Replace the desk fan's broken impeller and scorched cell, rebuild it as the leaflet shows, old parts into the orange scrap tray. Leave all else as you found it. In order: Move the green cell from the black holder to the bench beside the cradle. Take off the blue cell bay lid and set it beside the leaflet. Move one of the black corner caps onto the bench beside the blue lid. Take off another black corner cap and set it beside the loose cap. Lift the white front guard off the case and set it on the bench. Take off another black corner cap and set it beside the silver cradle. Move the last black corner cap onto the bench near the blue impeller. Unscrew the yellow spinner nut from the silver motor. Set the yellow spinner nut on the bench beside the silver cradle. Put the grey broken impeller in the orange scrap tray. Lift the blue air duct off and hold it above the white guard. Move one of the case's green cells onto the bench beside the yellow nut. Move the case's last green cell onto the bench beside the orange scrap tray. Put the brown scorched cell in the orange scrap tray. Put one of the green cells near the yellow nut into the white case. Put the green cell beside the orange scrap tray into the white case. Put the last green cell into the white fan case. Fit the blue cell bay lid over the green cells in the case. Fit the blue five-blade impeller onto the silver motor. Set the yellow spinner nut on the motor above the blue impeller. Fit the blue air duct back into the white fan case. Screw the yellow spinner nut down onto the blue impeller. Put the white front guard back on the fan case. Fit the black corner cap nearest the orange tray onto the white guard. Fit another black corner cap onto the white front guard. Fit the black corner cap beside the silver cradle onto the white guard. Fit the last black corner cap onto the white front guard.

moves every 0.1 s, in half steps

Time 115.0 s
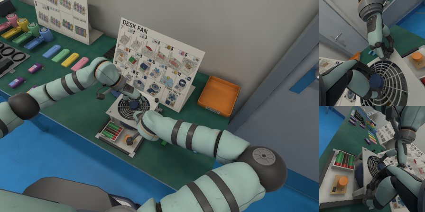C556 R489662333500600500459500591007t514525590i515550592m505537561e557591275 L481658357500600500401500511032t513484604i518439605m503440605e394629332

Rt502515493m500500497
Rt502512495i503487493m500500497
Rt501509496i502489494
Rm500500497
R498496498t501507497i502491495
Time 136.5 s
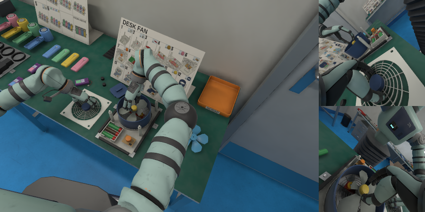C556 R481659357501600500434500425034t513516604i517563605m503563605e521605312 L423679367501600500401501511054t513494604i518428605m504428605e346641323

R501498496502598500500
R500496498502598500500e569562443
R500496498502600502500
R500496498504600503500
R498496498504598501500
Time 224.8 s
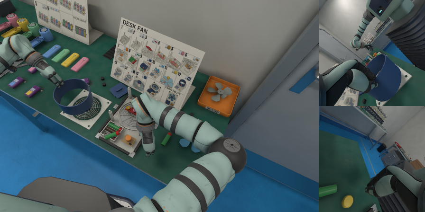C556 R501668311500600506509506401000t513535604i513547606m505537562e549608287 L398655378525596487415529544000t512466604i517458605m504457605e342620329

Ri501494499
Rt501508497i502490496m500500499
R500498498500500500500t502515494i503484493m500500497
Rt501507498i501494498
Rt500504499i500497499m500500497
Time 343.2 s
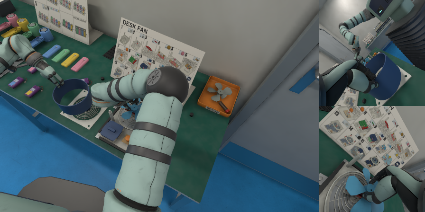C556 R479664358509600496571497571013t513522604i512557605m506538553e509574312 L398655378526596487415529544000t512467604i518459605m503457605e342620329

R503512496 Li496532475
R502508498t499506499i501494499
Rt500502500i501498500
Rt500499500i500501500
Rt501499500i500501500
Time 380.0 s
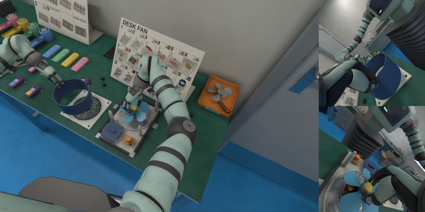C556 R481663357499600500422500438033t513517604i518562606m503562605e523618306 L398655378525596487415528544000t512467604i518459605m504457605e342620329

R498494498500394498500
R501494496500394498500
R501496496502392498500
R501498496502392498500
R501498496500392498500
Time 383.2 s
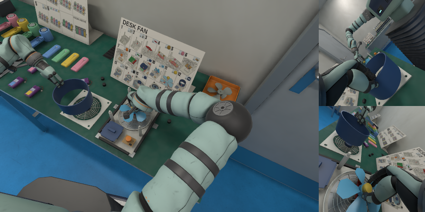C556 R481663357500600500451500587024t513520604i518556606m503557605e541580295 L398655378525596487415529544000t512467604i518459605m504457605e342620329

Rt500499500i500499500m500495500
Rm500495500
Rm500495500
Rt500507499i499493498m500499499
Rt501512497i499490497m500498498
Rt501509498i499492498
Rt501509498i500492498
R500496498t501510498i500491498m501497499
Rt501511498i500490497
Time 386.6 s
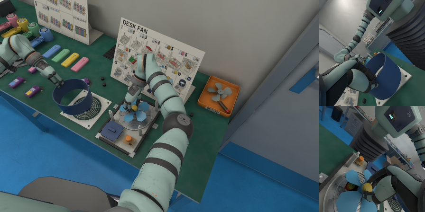C556 R481663357501600500425500434019t513522604i519554606m504552605e520615308 L398655378526596487415529544000t512467604i518459605m504457605e342620329

R503496496502606502500e554588437
R503496496502608500500
R503496496502608500500
R503496496502608502500
R502494498502600502500t504512497i498490497m500497499e500570441
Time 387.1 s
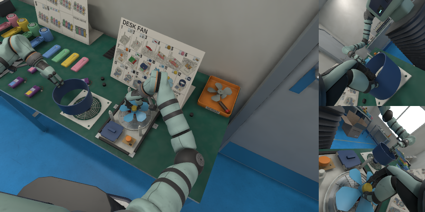C556 R481663357500600499402501520018t512522604i519554606m504552605e530638290 L398655378526596487415529544000t512467604i518459605m504457605e342620329

R502494498502562500500t501504499i499497499m500499499
R500494498504522501500t500499500i501500500m500501500
Rt500498500i501501500m500501500
Rt500498500i500501500m500502500
Rt500498500i500502500m500502500
Rt500495500i500506500m500507500
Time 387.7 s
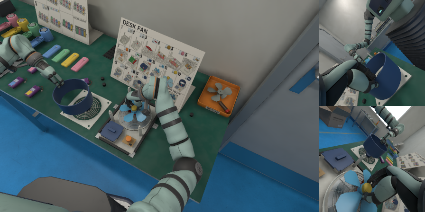C556 R481663357500600500411500546024t512520604i519557606m503555606e530644285 L398655378525596487415529544000t512467604i518459605m504457605e342620329

Rt500496500i499506499m500507500
Rt500498500i499504499
hold
R501498496500492500500i499500500
R501498496500454500500
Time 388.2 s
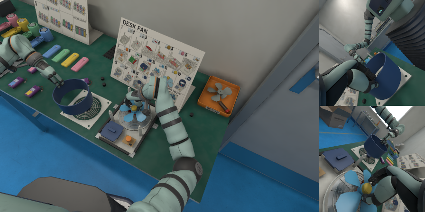C556 R481663357500600500410500544033t512516604i518562605m503562606e530643285 L398655378525596487415529544000t512467604i518459605m504457605e342620329

R500498498500414498500
R500496500500396500500
R500494500500394500500
R500494498500394500500e455416572
R501494496500394500500
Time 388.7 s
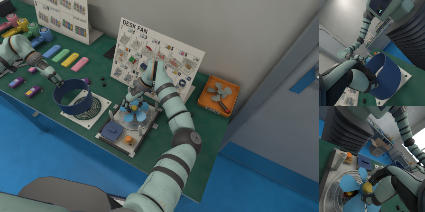C556 R481663357500600500411500454033t512516604i518562605m503562606e526623302 L398655378525596487415528544000t512467604i518459605m504457605e342620329

R499494496502394500500
R498496498502394500500
R500496498500394498500
R500494498502392498500
R499496496502392498500
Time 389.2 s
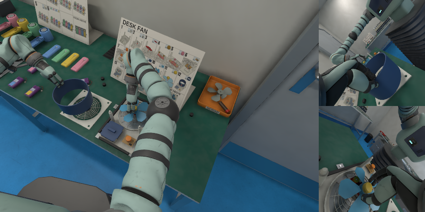C556 R481663357499600500481500402033t512516604i518562605m503562606e507603315 L398655378525596487415529544000t512467604i518459605m504457605e342620329

R501498494500392498500
R501498494500392498500
R501498494502392498500e498472502
R501498494502394498500
R501498496500394498500
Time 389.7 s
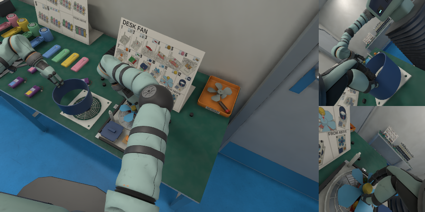C556 R481662357500600501581501441033t512516604i518562605m503562606e504593316 L398655378526596487415529544000t512467604i518459605m504457605e342620329

R501498496500394500500
R500498498500394500500
R502496498500396500500e544480486
R501496496500396500500
R501498496500396500500
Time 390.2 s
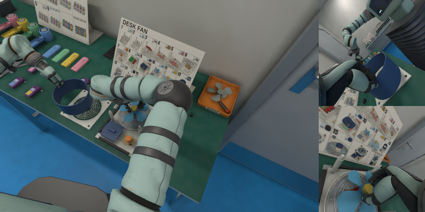C556 R481663357500600500592500538033t512516604i518562605m503562606e515584312 L398655378526596487415529544000t512467604i518459605m504457605e342620329

R502498498500396502500
R502496498500394502500
R503496496500394502500
R502498498500396502500
R502498498500396502500
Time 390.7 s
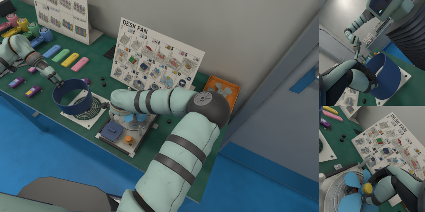C556 R481663357501600499516500599033t512516604i518562605m503562606e534582301 L398655378526596487415529544000t512467604i518459605m504457605e342620329

R502498498500396502500
R504498499499402504500
R504496503501440504500
hold
R500496500500498502500
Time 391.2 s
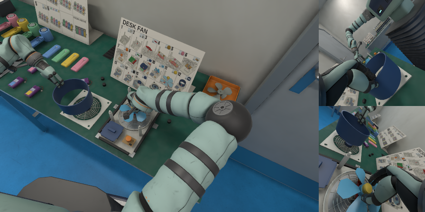C556 R481663357500600500451500587033t512516604i518562605m503562606e540579295 L398655378525596487415529544000t512467604i518459605m504457605e342620329

R500498498
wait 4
R500498498
hold
hold
Rt500503500i500498500m500497500
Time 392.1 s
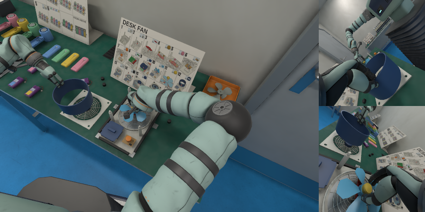C556 R481663357500600500451500587033t512516604i518562605m503562606e540580295 L398655378525596487415529544000t512467604i518459605m504457605e342620329

Rt500505500i500495500m500494500
hold
Rt500504500i500495500m500494500
Rt500499500i500495500m500494500
R500498498i500495500m500494500
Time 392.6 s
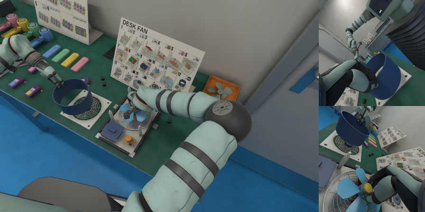C556 R481663357500600500451500587023t512519605i518556606m503553606e540580295 L398655378525596487415529544000t512467604i518459605m504457605e342620329

Ri500501500m500494500
Rt501506499i500498499m500499499
Rt501512498i500494498m500498498
Rt501513498i500492498m500497498
Rt501509498i500494498
Rt501510497i499492498m501496498
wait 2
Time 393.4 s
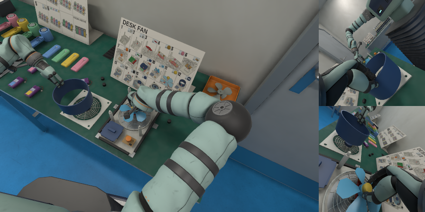C556 R481663357500600500451500587019t513521604i518554605m504551605e541580295 L398655378525596487415529544000t512467604i518459605m504457605e342620329

R499498496498546500500t500511498
R499496496500590500500
R500496498502606498500t501513497i500492497
R500496498502608500500t503514496i500491497m500495498
R498496498502608500500t503515496i500491497
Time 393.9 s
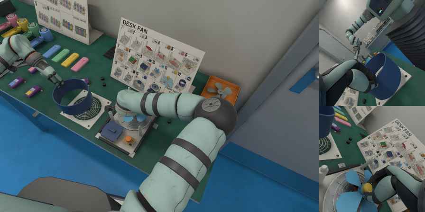C556 R481663357500600499513501599019t511522604i518554605m504552605e535584301 L398655378525596487415528544000t512467604i518459605m504457605e342620329

R498496498500608498500
R498494498500608498500t504515496
R498494498500608498500
R500494498498608498500
R500494498498608498500
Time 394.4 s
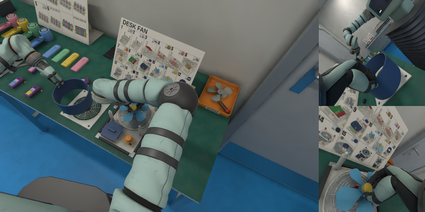C556 R481663357500600500595501532018t511522604i518554605m504551605e515586312 L398655378525596487415529544000t512467604i518459605m504457605e342620329

R498494498500608500500
R498494498502608500500
R500494498500608500500
R500494498500606500500
R500494498500606500500e477544505
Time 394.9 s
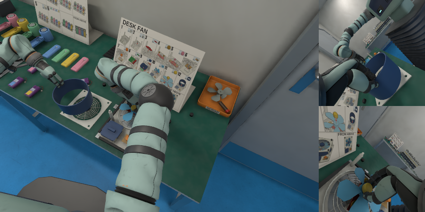C556 R481663357500600500577500436018t511522604i518554605m504552605e503594316 L398655378525596487415529544000t512467604i518459605m504457605e342620329

R502496498500608500500t506515495i499491497
R504496499502608500500
R502494498502608500500
R503494496500608500500
R505496497500608502500
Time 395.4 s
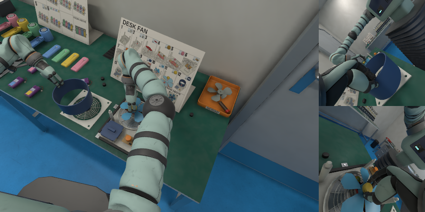C556 R481663357501600500486500401018t510523604i519554605m504552605e507605315 L398655378526596487415529544000t512467604i518459605m504457605e342620329

R503496496502608502500e570564466
R505494497502608500500t508514497i498490497
R505494497500608500500
R503496496500610502500e555590437
R503496496502610502500t510515496
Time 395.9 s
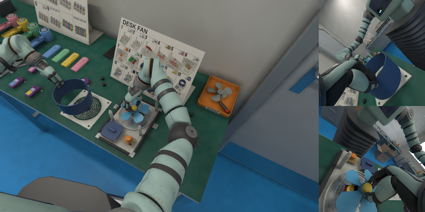C556 R481663357501600500409501459018t509522604i518554605m504551605e525625302 L398655378526596487415529544000t512467604i518459605m504457605e342620328

R505496497502610502500
R505496497502608502500i500489497m500497500e512582433
R505494497502602502500t507511497i500492498m500498500
R503494496502566502500t502504499i499497499m500498499
Rt499500500i499500500m500498499
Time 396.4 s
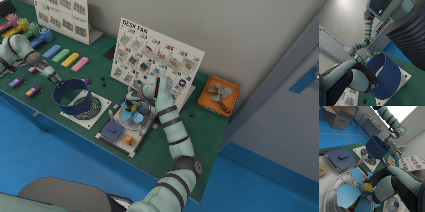C556 R481663357500600500410500544019t512523604i519555605m503554606e529644285 L398655378526596487415529544000t512467604i518459605m504457605e342620329

Rt498499500i499501500m500498499
Rt499499500i499502500m500499499
Rt500498500m500500499
Rt500495500i500505500m500506499
Rt501495500i500505500m500508499
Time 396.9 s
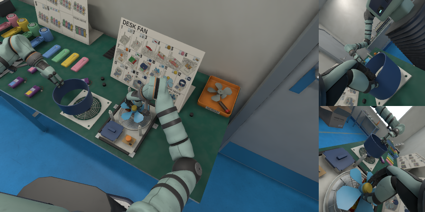C556 R481663357500600500411500546025t510519604i517558606m503555605e529644285 L398655378525596487415529544000t512467604i518459605m504457605e342620329

Rt502498500m500508500
Ri500501500m500504500
R500498498500494500500
R500498498500456500500t501500500m500499500
R500496498500414500500
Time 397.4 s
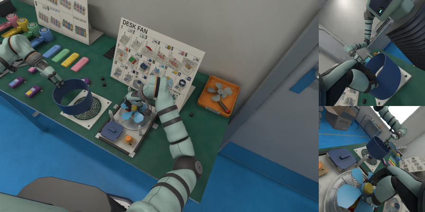C556 R481663357500600500405500533032t512517604i517561606m503562605e530641287 L398655378525596487415529544000t512467604i518459605m504457605e342620329

R500496498500396500500
R500496498500394500500e471418573
R500494498500394500500
R498494498500394500500
R498494498500394500500
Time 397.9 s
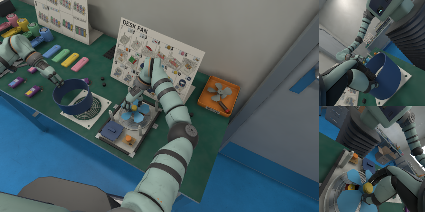C556 R481663357499600500422499438032t512517604i518561606m503561605e522619306 L398655378525596487415528544000t512467604i518459605m504457605e342620329

R500494498500394498500
R501494496502394498500
R501494496502392498500
R501496496500392498500
R501496496500392498500
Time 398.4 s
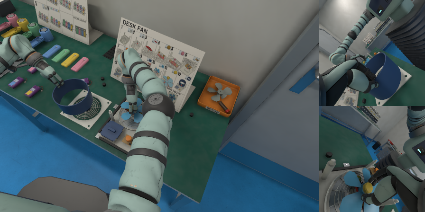C556 R481663357499600500511500401032t512517604i517561606m503561605e504601316 L398655378526596487415529544000t512467604i518459605m504457605e342620329

R499498494500392498500e479470505
R501498494502392498500
R501498496502394498500
R503496496500394498500
R501496496500394500500
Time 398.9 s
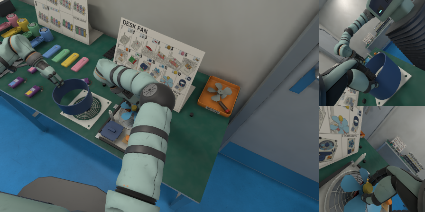C556 R481663357500600500591500459032t512517604i517561606m503561605e505591316 L398655378526596487415529544000t512467604i518459605m504457605e342620329

R501498496500396500500e538476489
R502498498500396500500
R502498498500396500500
R501496496500394500500
R501496496500394502500e571492468
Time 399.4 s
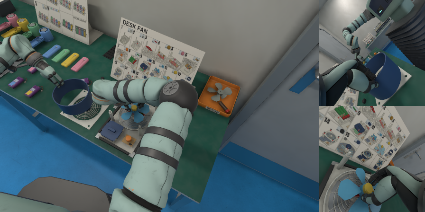C556 R481663357501600500583500556032t512517604i518561606m503561605e518583311 L398655378526596487415529544000t512467604i518459605m504457605e342620329

R502496498500396502500
R502498498502396502500
R502498498500396502500
R504498499500396502500
R504498499500394502500
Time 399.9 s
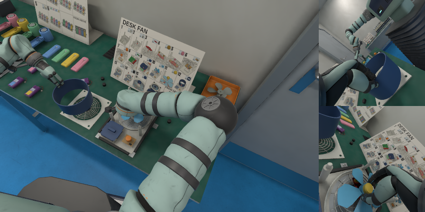C556 R481663357501600500496501600032t512517604i518561606m503561605e537583299 L398655378526596487415529544000t512467604i518459605m504457605e342620329

R502498498500402502500
R502494502501442504500
R502494502501482504500
R502496500500498502500
hold
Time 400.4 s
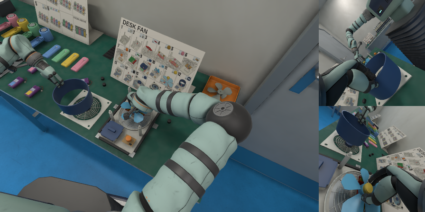C556 R481663357500600500451500587032t512517604i517561606m503561605e541580295 L398655378526596487415529544000t512467604i518459605m504457605e342620329

hold
hold
hold
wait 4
R500474498 L525482492
R502454498i500499500 L552466487
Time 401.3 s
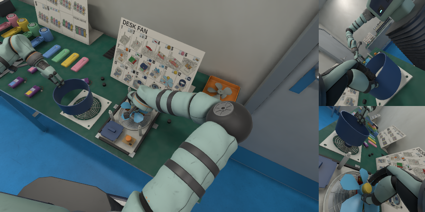C556 R481661357500600500451500587032t512517604i517561606m503561605e541579295 L400654377525596487415529544000t512467604i518459605m504457605e343620329

R512458498500502500500t500501500m500499500 L563458487
R527470498500506500500 L567458485
R553484499500510500500 L569458486498500498500
R575494501500514500500 L569456486
R591498503500518500500 L569460486
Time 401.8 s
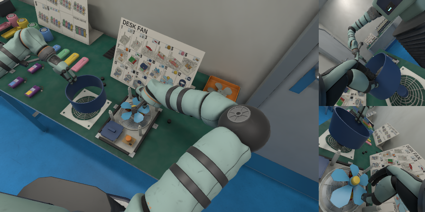C556 R492654358500600500458500591030t513518604i517560606m503561605e546574288 L418643374526596486415529544000t512467604i518459605m504457605e350619332

R596498504500518500500e523494467 L571462486
R598496504500520500500 L573468486
R596496504500520500500 L573476484
R596504504500520498500 L573484484
R594512505500520498500 L575490484498500498500
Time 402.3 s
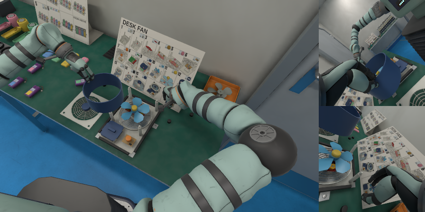C556 R519655359499600500475500597030t513518604i517560606m503561605e552574278 L439637370526596486415529544000t512467604i518459605m504457605e363617336

R588526505500518500500 L577494485
R582542504500516500500 L575496484500500498500
R574554503500514498500 L575496484
R566560503500514498500 L571498486500500498500
R554552502500510498500 L556502488
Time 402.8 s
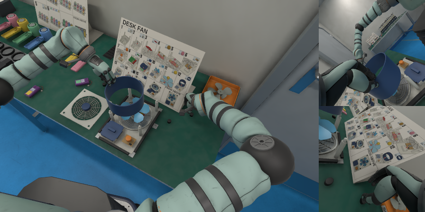C556 R542668360499600500490500599030t513518604i517560606m503560605e555582277 L460637367526595485416530544000t512467604i518459605m504457605e379616337

R538538499500508498500 L540508490
R518520499 L519520493
L503530496
L494532497500500498500e509522491
L494528497e509520493
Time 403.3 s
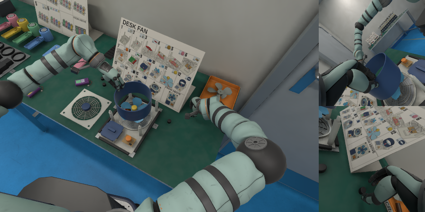C556 R548674360500600500493500600030t512518604i517560606m503560605e555586278 L466643366526595485416530544000t512467604i518459605m504457605e384619335

L498514498
L498504498
hold
hold
hold
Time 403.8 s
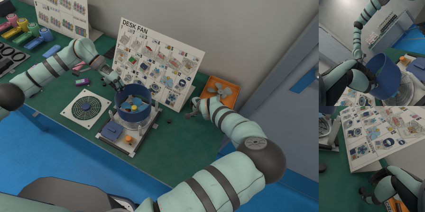C556 R548674360500600500493500600030t512518604i517560606m503560605e555586278 L466646366527595485416530544000t512467604i518459605m504457605e384620335

hold
hold
hold
hold
R494494499 L495496495
hold
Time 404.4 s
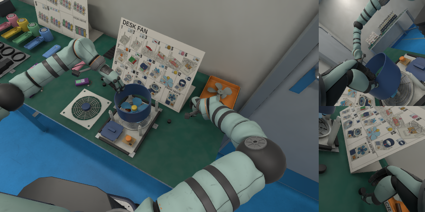C556 R548674361500600500493500600030t512518604i517560606m503560605e555586278 L466646366527595485416530544000t512467604i518459605m504457605e384620335

R494496497
hold
R496496497
hold
L498502498
L498510498
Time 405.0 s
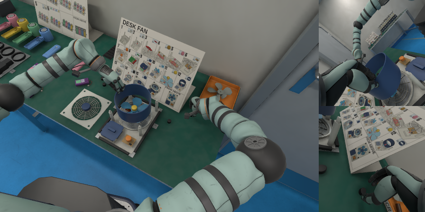C556 R547674361500600500493500600030t512518604i517560606m503560605e555586278 L466647366527595485416530544000t512467604i518459605m504457605e384621335

L498522498
L496528497
L496530497500500498500
L496528497
L496526499499500496500
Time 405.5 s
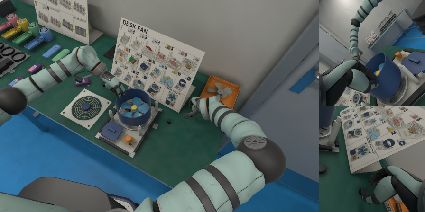C556 R547674361500600500493500600030t512518604i517560606m503560605e555586278 L466656366528595485416531545000t512467604i518459605m504457605e384624333

L494526499497500493500
L494526497497500493500
L496522497499500496500
L496516497
L496512497
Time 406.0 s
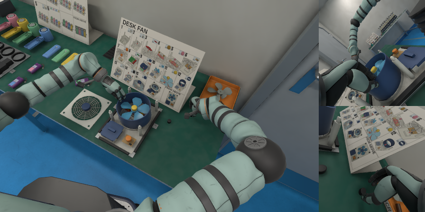C556 R547674361500600500493500600030t512518604i517560606m503560605e555586278 L465663366531594483417535544000t512467604i518459605m504457605e385627332

L494504499500500498500
L490498501
L494498499501498504500
L501498496503498507500
L503498492503500507500t505463476
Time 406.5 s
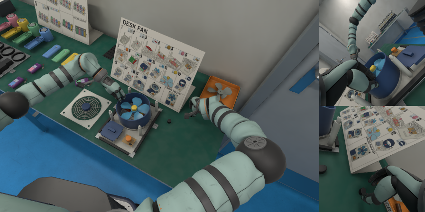C556 R547674361500600500493500600030t512518604i517560606m503560605e555586278 L465663366529595485416532544000t512467604i518459605m504457605e385627332

L505498493t504470484i497526482m501513492
L503498496502500502500t501489496i499510495m500505497
Lt500501500i500499500m500499500
Lt500501500i500499500m500499500
Lt500501500i500499500m500498500
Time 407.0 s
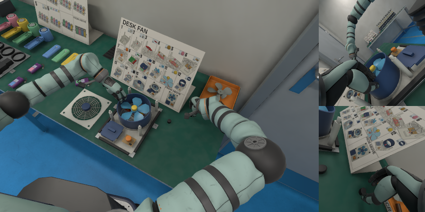C556 R547674361500600500493500600030t512518604i517560606m503560605e555586278 L466663366527595486416530544001t512469604i518456605m503455605e386627332

Lt500502500i500498500
Lt500505500i500493500m500495500
Lt500511500i499486499m500489500
Lt501509500i499488500
Lt501505500
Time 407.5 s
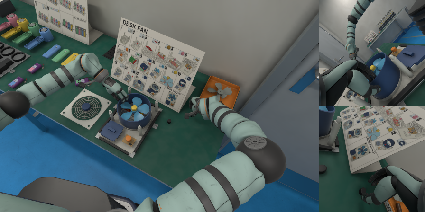C556 R547674361500600500493500600030t512518604i517560606m503560605e555586278 L466663366527595486416530544020t512478604i518445605m503445605e386627332

Lt500501500
hold
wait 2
L497472495
L497450495t500503500i500497500m500497500
L490454497t500508500i500492500m500491500
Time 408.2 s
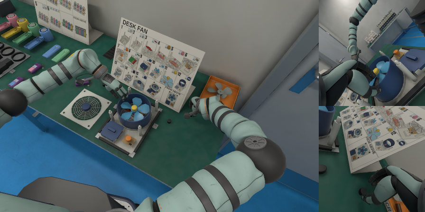C556 R547674361500600500493500600030t513518604i517560606m503560605e555586278 L466658366527595486416530544024t512479604i517442605m503442605e385625333

L484470498502496502500t500514500i500487500m500486500
L466490497501492506500t500513500i500488500m500487500
L446510496503488510500
L428524498504482515500e433528488
L415532498504478517500
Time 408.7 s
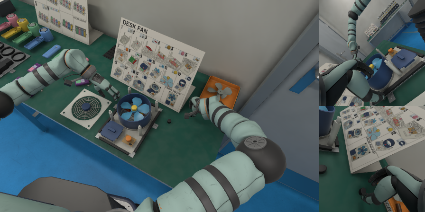C556 R547674361500600500493500600030t513518604i517560606m503560605e555586278 L452659366519598492408521534054t512494604i517428605m503427605e372628332

L411536497506478517500
L409536497506478517500
L411536499503478519500
L415536498503480519500
L430530498504484515500
